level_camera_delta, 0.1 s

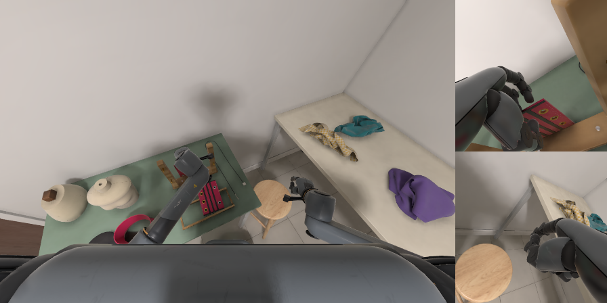R 295 667 234, 0 100 -1, 31 0 95, 0, tips 35 77 95, 29 110 121, 6 40 65, -13 38 59. L -185 642 377, -4 100 6, 52 8 -85, 15, tips 17 -24 108, 26 -68 109, 6 -44 75, -13 -41 67. Head 0 56. Camera 1576, 0 83 56, 100 0 0

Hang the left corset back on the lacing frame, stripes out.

R500500500t500500500i500500499m500500501r500500500 L500500500500500500493t500495500i499505500m500500500r500500500
